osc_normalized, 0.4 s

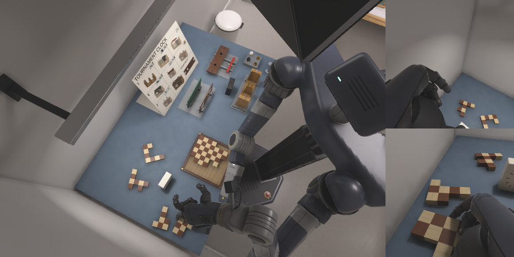R 558 200 18, 39 41 -83, 72 -69 0, 47, tips 15 3 124, 15 86 125, 7 44 71, -10 40 63, -21 39 57. L 521 102 502, 13 -63 -77, -98 -20 0, 39, tips 15 -10 124, 16 -83 125, 6 -44 74, -10 -40 66, -22 -40 59. Base. Camera 538 155 1208, -11 -33 -94, -97 24 2

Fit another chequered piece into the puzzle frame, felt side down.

[0.001, 0.000, 0.057, 0.000, 0.000, 0.000, 0.33, 0.000, 0.004, -0.005, -0.001, -0.014, -0.006, 0.000, 0.001, -0.029, 0.001, 0.001, -0.021, -0.004, 0.000, -0.010, 0.000, 0.000, 0.000, 0.000, 0.000, 0.000, 0.19, 0.000, 0.000, 0.000, 0.000, 0.000, 0.000, 0.000, 0.000, 0.000, 0.000, 0.000, 0.000, 0.000, 0.000, 0.000, 0.000, 0.000, 0.000]
